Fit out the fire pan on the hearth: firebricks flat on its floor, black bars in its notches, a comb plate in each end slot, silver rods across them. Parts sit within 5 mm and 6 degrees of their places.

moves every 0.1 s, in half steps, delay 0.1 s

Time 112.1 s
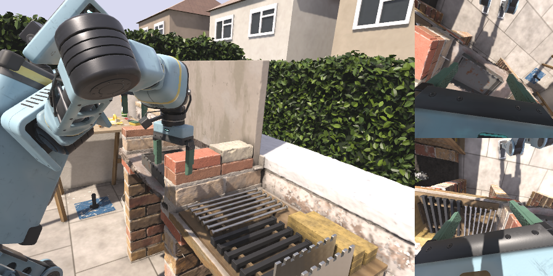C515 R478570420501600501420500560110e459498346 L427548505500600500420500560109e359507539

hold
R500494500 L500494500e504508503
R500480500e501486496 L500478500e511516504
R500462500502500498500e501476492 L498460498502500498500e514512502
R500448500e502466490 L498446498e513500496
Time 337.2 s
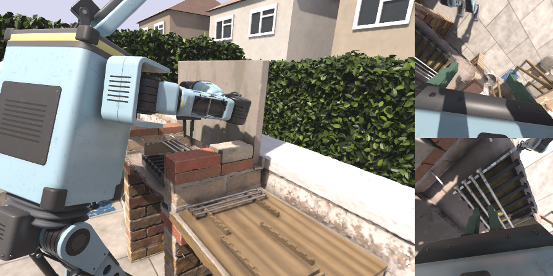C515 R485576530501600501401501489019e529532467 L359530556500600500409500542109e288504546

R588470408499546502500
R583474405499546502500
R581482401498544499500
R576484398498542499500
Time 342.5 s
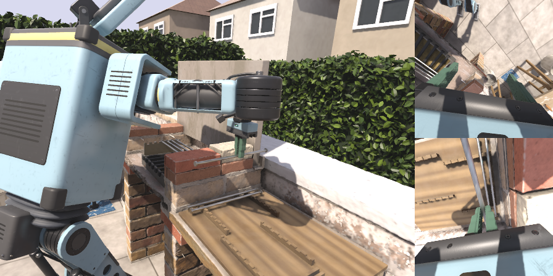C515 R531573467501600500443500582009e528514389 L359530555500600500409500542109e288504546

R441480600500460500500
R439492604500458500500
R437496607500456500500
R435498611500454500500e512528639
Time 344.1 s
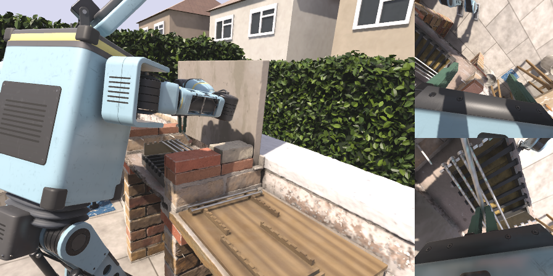C515 R469578549501600499405501470009e514533487 L359530556500600500409500542109e288504546

R432556505500470500500e462524526
R457548503500482500500
R478538501
R494528499
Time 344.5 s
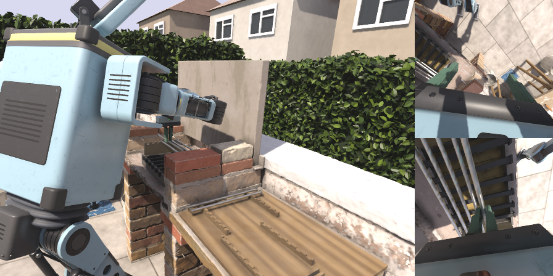C515 R454592551501600500414501449009e505540493 L359530556500600500409500542109e288504546

R500516500
R502506501
R500502500
hold
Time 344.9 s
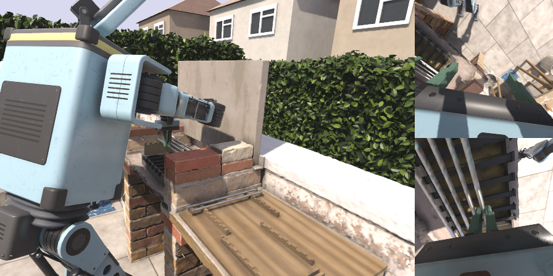C515 R454595551501600500414501449009e505541493 L359530556500600500409500542109e288504546

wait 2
R500502500
R500506500
R500510500
R500510500
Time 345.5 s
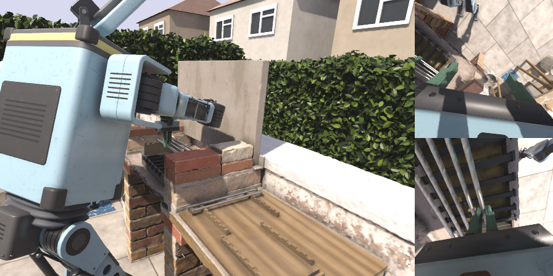C515 R454597551501600500414501449009e505542493 L359530556500600500409500542109e288504546

R501510498
R500510500
R500510500498502499500
R500510500
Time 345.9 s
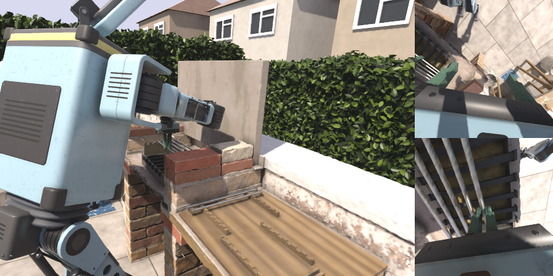C515 R454599551501600500413501450009e504543493 L359530556500600500409500542109e288504546

R500510500500500500500
hold
hold
hold
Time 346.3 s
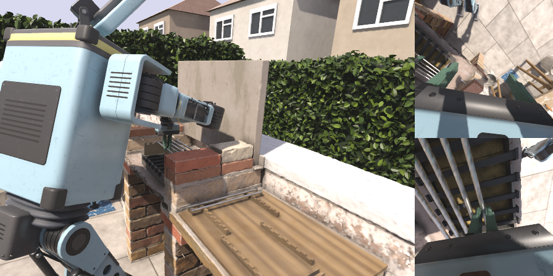C515 R454601551501600500414501450009e504544492 L359530556500600500409500542109e288504546

R500500500498500499510
hold
hold
R500500500500500500500
hold
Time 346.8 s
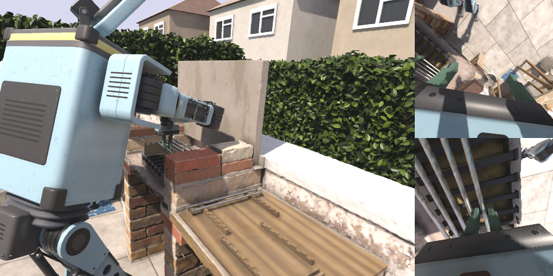C515 R454601551501600500414501450019e504544492 L359530556500600500409500542109e288504546

hold
R500478500
R502452497
R517428487500506500500
R535420472500514500500e540460479
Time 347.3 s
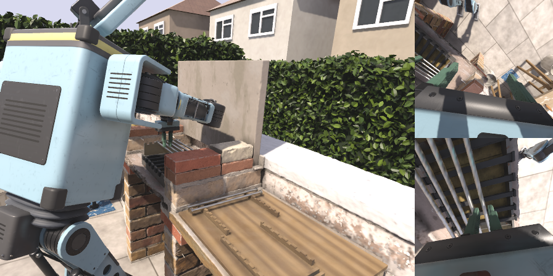C515 R454594550501600500413501450019e505542493 L359530556500600500409500542109e288504546

R562434453500530500500e561468455
R583454437499544502500e574482430
R598464427501550503500
R600464424501550503500
